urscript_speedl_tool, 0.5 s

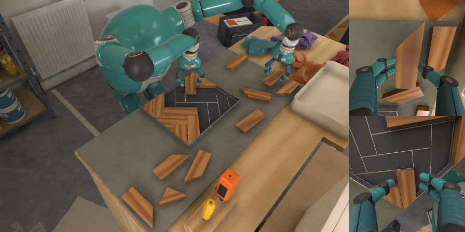R 80 757 864, 5 100 0, -100 5 7, 53, tips 0 -35 145, 12 35 147, -12 34 146. L 502 772 939, -1 100 0, 69 1 -73, 44, tips 0 31 145, 12 -30 147, -12 -30 147. Base. Camera 841, 1 76 66, 100 -1 0

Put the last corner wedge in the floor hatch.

speedl(in_tool([0.222, 0.019, -0.007, -0.03, 0.03, 0.45]), a=5) # right
rq_move(147) # right
set_thumb([0.000, 0.000, 0.000]) # right
set_index([0.000, 0.000, 0.000]) # right
set_middle([0.000, 0.000, 0.000]) # right
speedl(in_tool([-0.092, -0.055, -0.027, 0.08, 0.01, 0.23]), a=5) # left
rq_move(196) # left
set_thumb([0.000, 0.000, 0.000]) # left
set_index([0.000, 0.000, 0.000]) # left
set_middle([0.000, 0.000, 0.000]) # left
set_base([0.000, 0.000, 0.000])
